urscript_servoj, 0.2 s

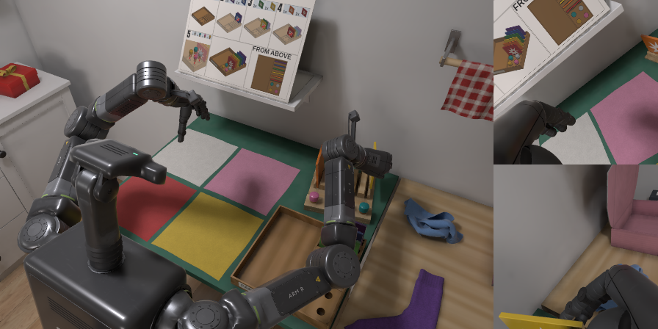R joints 90 29 -48 64 17 -84 109, 785 -344 168, 65 14 -74, 21 -98 0, 2, tips 15 37 125, 25 53 126, 6 55 125, -10 42 56, -22 42 51. L joints 117 29 -57 99 73 -113 61, 514 117 313, 0 0 -100, -100 0 0, 96, tips 15 12 123, 21 -106 124, 4 -106 125, -13 -107 122, -28 -104 102. Torso joints 152. Base. Camera -153 -475 956, 63 40 -67, 51 -86 -3
servoj([1.5625, 0.5053, -0.8461, 1.1093, 0.2993, -1.4610, 1.9002]) # right
rq_move(250) # right
set_thumb([0.015, 0.037, 0.125]) # right
set_index([0.025, 0.053, 0.126]) # right
set_middle([0.006, 0.055, 0.125]) # right
set_ring([-0.010, 0.042, 0.056]) # right
set_little([-0.022, 0.042, 0.051]) # right
servoj([2.0477, 0.5043, -0.9977, 1.7242, 1.2725, -1.9803, 1.0602]) # left
rq_move(0) # left
set_thumb([0.015, 0.012, 0.123]) # left
set_index([0.021, -0.106, 0.124]) # left
set_middle([0.004, -0.106, 0.125]) # left
set_ring([-0.013, -0.107, 0.122]) # left
set_little([-0.028, -0.104, 0.102]) # left
set_torso([0.152])
set_base([0.000, 0.000, 0.0000])

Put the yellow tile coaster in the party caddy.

servoj([1.5708, 0.5497, -0.8191, 1.2089, 0.3215, -1.5408, 1.8817]) # right
rq_move(255) # right
set_thumb([0.017, 0.054, 0.119]) # right
set_index([0.022, 0.043, 0.122]) # right
set_middle([0.006, 0.049, 0.122]) # right
set_ring([-0.011, 0.042, 0.056]) # right
set_base([0.000, 0.000, 0.0001])
